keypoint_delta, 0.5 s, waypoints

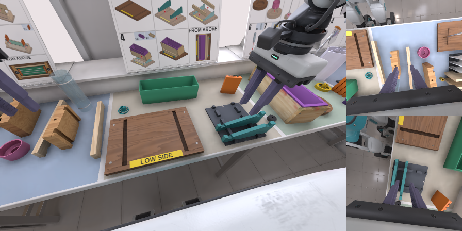R 236 266 263, 0 100 1, -27 0 96, 36. L -408 236 224, 0 100 0, -96 0 -28, 42. Base. Head -13 50. Camera 379, 0 77 64, 100 0 0

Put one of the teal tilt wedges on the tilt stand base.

R502579499498499499501499500 L500500500 B500500500 E501500
